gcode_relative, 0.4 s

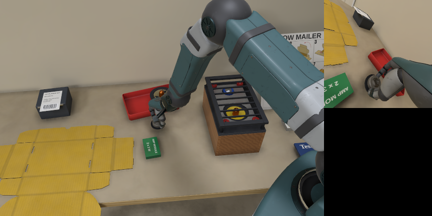R 641 -151 46, 0 0 -100, 96 -27 0, 23, tips 15 21 124, 15 74 125, 7 45 62. Base. Camera 110 386 839, 49 -53 -69, -75 -66 -3

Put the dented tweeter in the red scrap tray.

G91 G1 X0.3 Y0.0 Z87.0 A0.0 B0.0 C0.0 S8.0
